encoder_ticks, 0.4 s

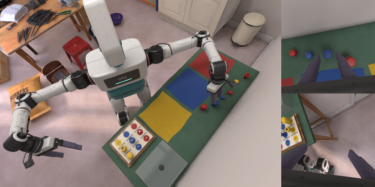R joints 111 86 -87 101 -67 95 -153, 410 -396 910, 20 35 -92, -6 -93 -37, 128. L joints 108 94 -90 115 -98 93 -135, 402 499 855, 31 15 -94, 42 -91 -1, 48. Torso joints 186. Base. Camera 624 16 1702, -45 6 -89, 32 94 -10
3314,3022,1054,3200,1285,3132,306,128,3274,3115,1025,3359,933,3104,508,48,186,0,0,2048

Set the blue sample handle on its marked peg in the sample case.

3314,3022,1054,3200,1284,3132,307,128,3220,3112,986,3344,893,3016,510,48,186,0,0,2048
